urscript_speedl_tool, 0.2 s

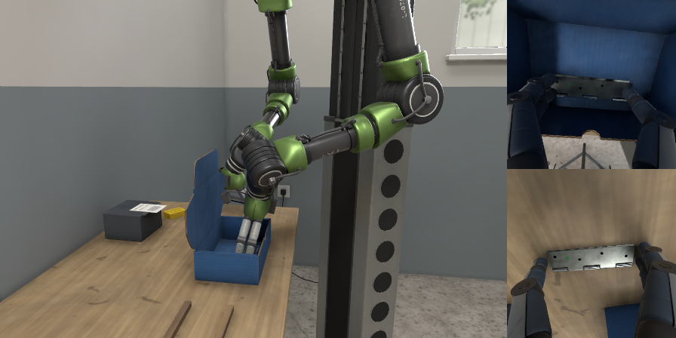R -68 382 1043, 0 100 -4, 96 -1 -27, 126, tips 0 -76 145, 12 74 147, -12 74 147. L -15 366 780, -21 98 4, 16 0 99, 98, tips 0 56 146, 12 -59 147, -12 -59 147. Base. Camera 396, 0 22 98, 100 0 0

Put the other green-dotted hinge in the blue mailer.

speedl(in_tool([0.000, 0.000, 0.000, 0.00, 0.00, 0.00]), a=5) # right
rq_move(39) # right
set_thumb([0.000, 0.040, -0.002]) # right
set_index([0.000, -0.041, -0.001]) # right
set_middle([0.000, -0.043, 0.000]) # right
speedl(in_tool([0.000, 0.000, 0.000, 0.00, 0.00, 0.00]), a=5) # left
rq_move(87) # left
set_thumb([0.000, 0.118, 0.002]) # left
set_index([0.000, -0.094, -0.003]) # left
set_middle([0.000, -0.095, -0.003]) # left
set_base([0.000, 0.000, 0.00])
